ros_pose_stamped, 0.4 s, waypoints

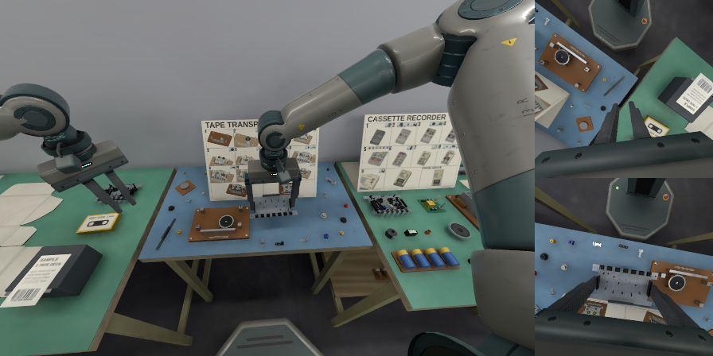R 485 -46 100, -1 -1 -100, -2 100 -1, 119. L 458 360 171, 0 0 -100, -69 72 0, 23. Base. Camera 136 -5 559, 71 -5 -70, -7 -100 0
right_pose: {position: {x: 0.4847, y: -0.0463, z: 0.1000}, orientation: {x: 0.011, y: -1.000, z: 0.004, w: 0.003}}
right_gripper: {position: 0.1189}
left_pose: {position: {x: 0.4580, y: 0.3599, z: 0.1709}, orientation: {x: -0.371, y: 0.928, z: 0.000, w: 0.001}}
left_gripper: {position: 0.0233}
base: {forward: 0.0000, left: 0.0000, turn_left: 0.000}

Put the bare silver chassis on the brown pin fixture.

right_pose: {position: {x: 0.4886, y: 0.1169, z: 0.0991}, orientation: {x: -0.003, y: -1.000, z: 0.001, w: 0.002}}
right_gripper: {position: 0.1089}
left_pose: {position: {x: 0.4581, y: 0.3604, z: 0.1705}, orientation: {x: -0.371, y: 0.928, z: 0.000, w: 0.001}}
